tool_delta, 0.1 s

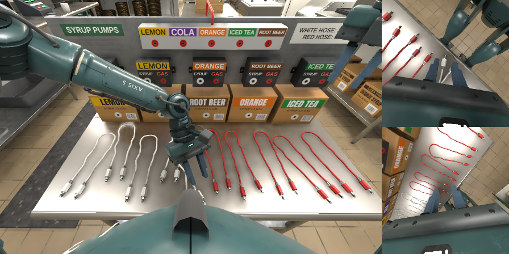R 332 168 309, 1 100 -1, 71 -1 -71, 30. L 21 414 207, 30 83 -48, -85 1 -52, 30. Base. Head 0 46. Camera 520, 0 72 70, 100 0 0

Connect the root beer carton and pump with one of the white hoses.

R500500500 L492503519 E500500
